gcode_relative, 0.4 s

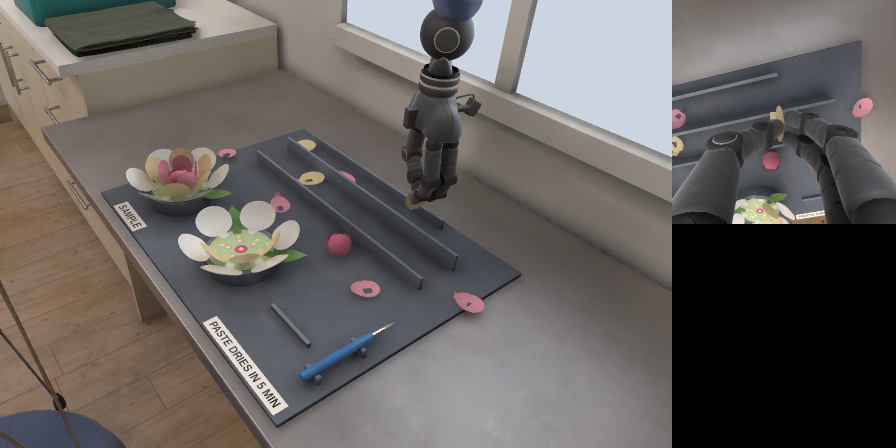R 628 -616 122, -4 0 -100, -60 -80 2, 0, tips 0 -11 177, 15 8 178, -15 7 178. Base. Camera -132 -900 634, 69 41 -60, 53 -85 3

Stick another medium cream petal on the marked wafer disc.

G91 G1 X-19.7 Y26.0 Z7.5 A-1.7 B1.7 C-30.5 S0.0
